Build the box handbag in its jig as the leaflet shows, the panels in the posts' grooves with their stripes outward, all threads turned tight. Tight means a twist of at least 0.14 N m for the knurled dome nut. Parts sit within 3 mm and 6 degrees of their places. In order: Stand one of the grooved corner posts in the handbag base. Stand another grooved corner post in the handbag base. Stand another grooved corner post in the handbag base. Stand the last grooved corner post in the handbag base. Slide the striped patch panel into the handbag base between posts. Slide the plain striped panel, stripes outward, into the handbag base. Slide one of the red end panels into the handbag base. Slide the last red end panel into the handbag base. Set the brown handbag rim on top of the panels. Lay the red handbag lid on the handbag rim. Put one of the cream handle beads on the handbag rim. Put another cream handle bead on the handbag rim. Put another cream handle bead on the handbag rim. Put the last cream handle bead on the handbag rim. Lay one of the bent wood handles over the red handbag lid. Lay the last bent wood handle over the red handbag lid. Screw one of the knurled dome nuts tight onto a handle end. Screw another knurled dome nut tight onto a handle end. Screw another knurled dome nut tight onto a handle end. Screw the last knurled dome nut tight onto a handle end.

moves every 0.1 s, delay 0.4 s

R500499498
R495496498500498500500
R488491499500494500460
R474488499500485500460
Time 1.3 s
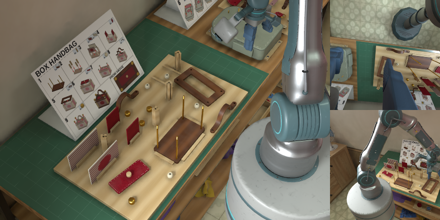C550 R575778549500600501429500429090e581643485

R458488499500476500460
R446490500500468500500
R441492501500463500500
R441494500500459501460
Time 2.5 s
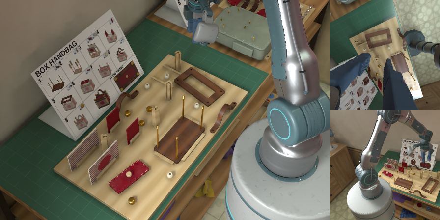C550 R524772551501600501538500407038e559647485

hold
hold
hold
hold
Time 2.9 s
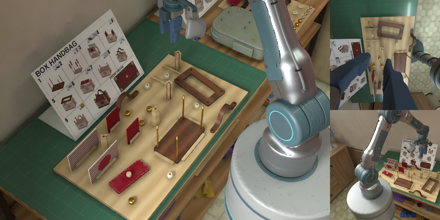C550 R509771551501600500561500421038e552651486

hold
hold
R501498498
R501497498
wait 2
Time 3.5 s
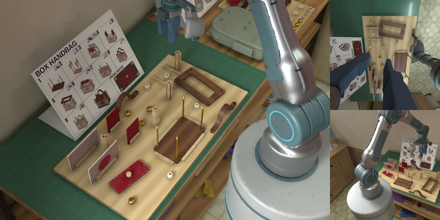C550 R509771551500600500561500421038e552651486

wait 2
R500502498e498505501
R500508498e499510501
R501514498e499517501
R501519499e499522501
R501524499e498525502
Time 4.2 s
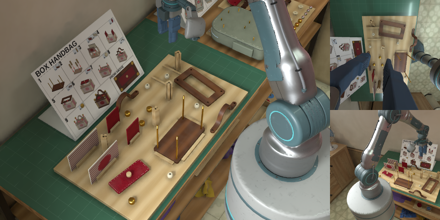C550 R509771551500600500561500421038e552651486

R500528499e497527504
R500525499e497525503
R500522499e498524502
R500520499e499523501
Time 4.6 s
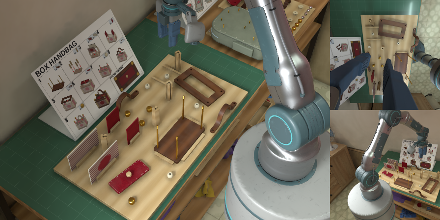C550 R509778551500600500561500421038e552659486

R501520498e499523501
R501521498e499523501
R500519499e499523501
R500521499e498524501
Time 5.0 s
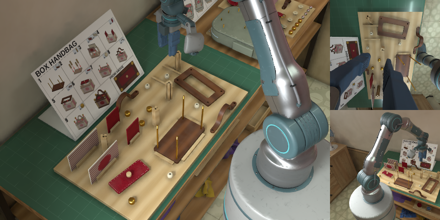C550 R509788551500600500561500421038e551668487

R500521499e499524501
R501522499e499524501
R500521499e499524501
R500520499e499524501
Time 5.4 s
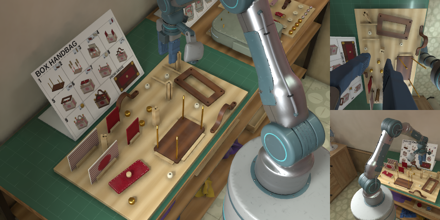C550 R509797551500600500561500421038e552677487

R500521499e499524501
R501521499e499524501
R501521499e499524501
R501518499e500523500
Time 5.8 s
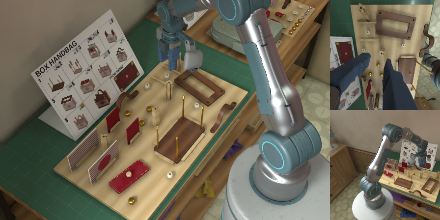C550 R509806551500600500561500421038e551686487

R500513499e500520499
R500506499e500512499
hold
R500499499
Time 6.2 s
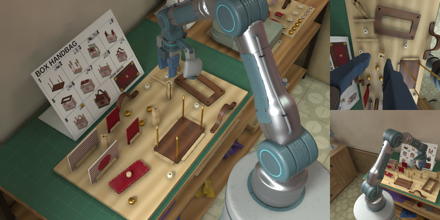C550 R509815551500600500561500421038e552695487

hold
hold
hold
R501503499501500500500
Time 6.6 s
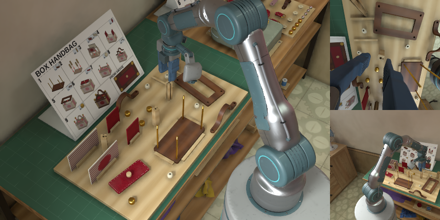C550 R509817551500600500561500421038e552698486

R501506500
R501506500
R500503500
hold
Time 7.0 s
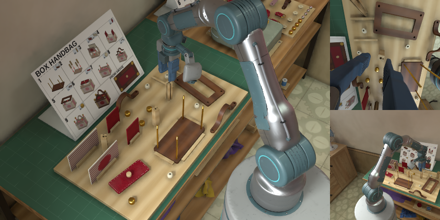C550 R509818551500600501561501421038e552698486

R500500499
hold
hold
R501499499
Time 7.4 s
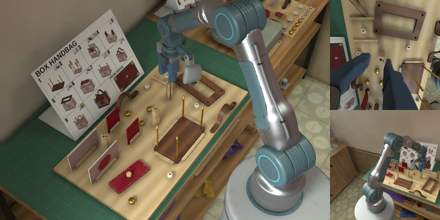C550 R509820551500600501561501421038e551699487

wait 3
R500506498
R500514498
R500521498500501500500
R499521499500502501500
R500519498
R500515499
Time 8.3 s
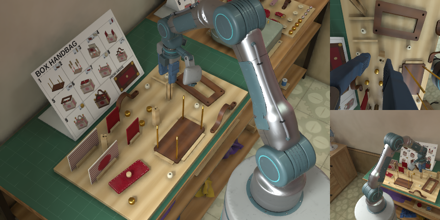C550 R509823551500600501561501421038e551700488

R500510500
R499506501
R499502500
hold
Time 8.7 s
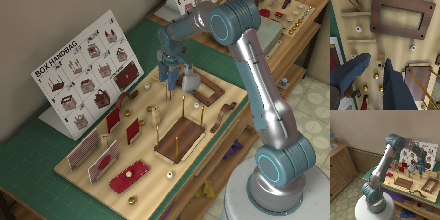C550 R509831551499600501560501420038e549703491

hold
R500499499500500500462
hold
hold
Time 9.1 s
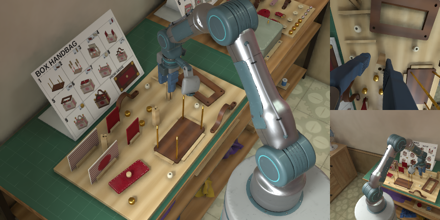C550 R508833552499600501560501420038e548704492

hold
R501498499
hold
hold
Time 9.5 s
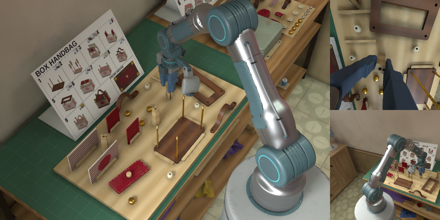C550 R508833552499600501560501420019e548704492

hold
R500488499
R501475497
R503458494
R505449488500498500500
R508445482500492500500
R512448475500486499500
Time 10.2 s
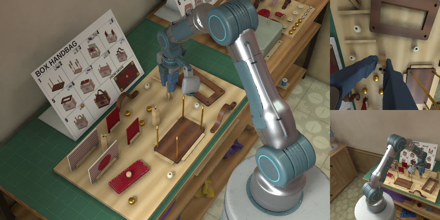C550 R508831552499600501560501420019e549702490

R515453469500483499500
R517458464500483499500
R519464460499486500500
R520471459499490500500
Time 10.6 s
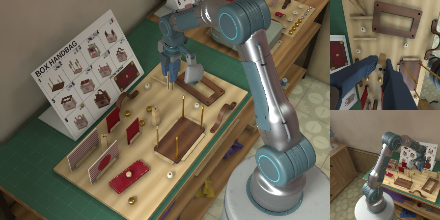C550 R511811546499600501565502424019e557691478

R517481466499494499500
R512491476
R506502488
R503508495
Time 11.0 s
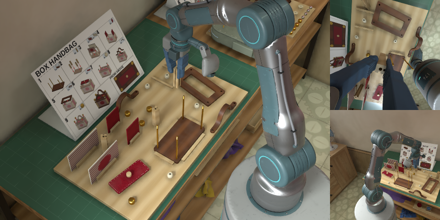C550 R517795532499600502580502439019e567682462

R501509499
R501507499
R501504499
R501502499
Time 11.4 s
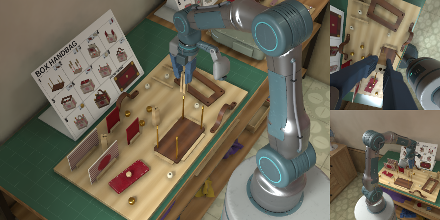C550 R521793524500600501582501442019e569680457

hold
hold
hold
hold
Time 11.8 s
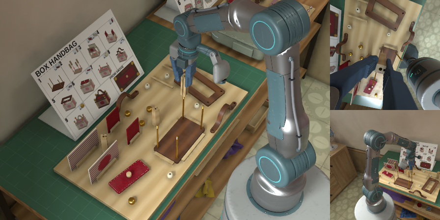C550 R521796524500600501582500442019e569681458

hold
R499502499500501501500
R499506499
R500507499
R500505499
R500502499
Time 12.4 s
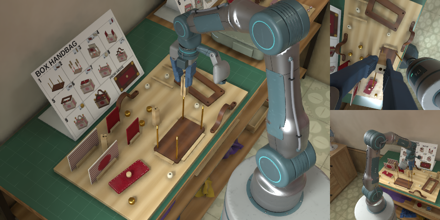C550 R521796524500600501581501442019e569681459

hold
hold
R501499499
hold
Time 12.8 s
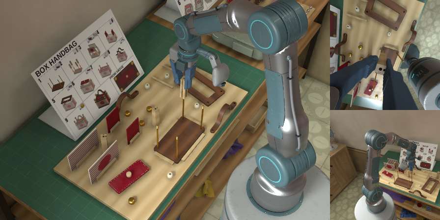C550 R521799524499600501581501442019e568681460

R501504499
R500513499
R500524499
R501530499
R501532499
R501532499
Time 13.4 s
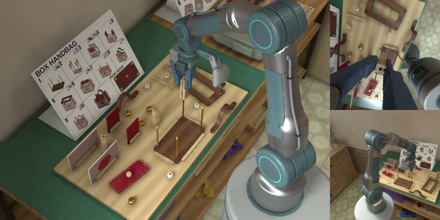C550 R521801524499600501581501442019e567682461

R501532499
R501532499
R501530499
R500525499
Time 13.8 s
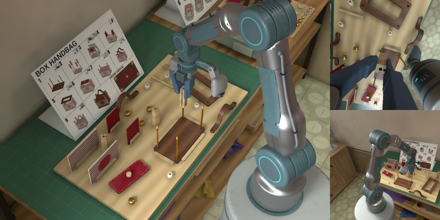C550 R521814524499600500581501442019e562685468

R500518499
R500511499
R501506500
hold
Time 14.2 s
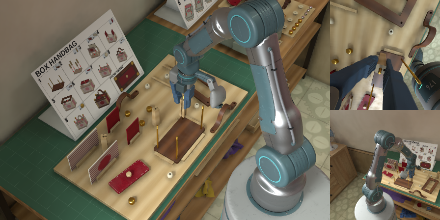C550 R521827524499600500581501442019e557689475

hold
hold
R500499499501500499519
hold
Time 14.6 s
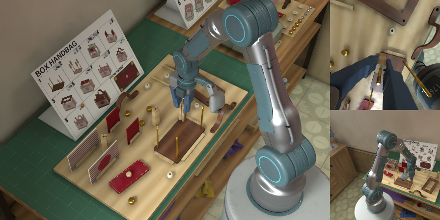C550 R521830524499600500581501442019e556691477

R500499499500500500500
hold
hold
R501499499
hold
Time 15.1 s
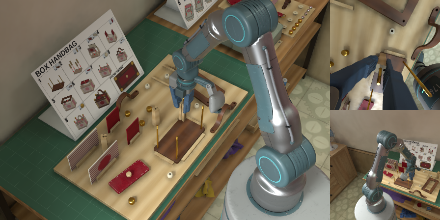C550 R521830524500600501581501442035e556691476

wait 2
R501494498
R502488498
R502480498
R502474498
R501462499
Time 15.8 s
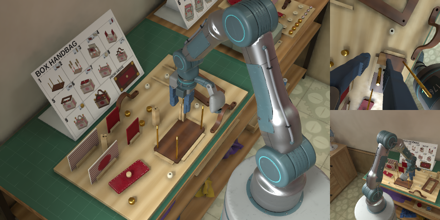C550 R521831524500600501581501442038e556691476

R500451499500502500500
R496448499500513500500
R492453498500525500500
R483464497500534500500
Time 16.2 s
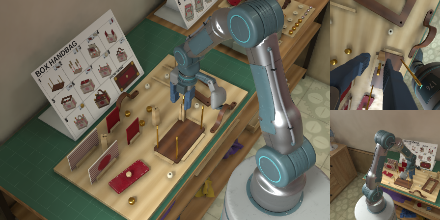C550 R522822524499600501581501442038e560686470

R476474496499538500500
R468487495499542500500
R465497494499545500500
R465506493500547501500
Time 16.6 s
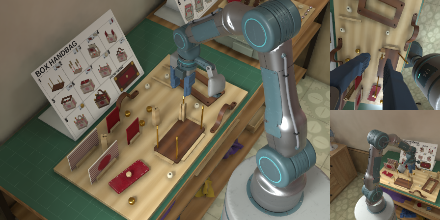C550 R520803524499600501566501425038e566682461

R468513494500547501500
R471520494500547501500
R473525496500546501500
R478531496500544501500
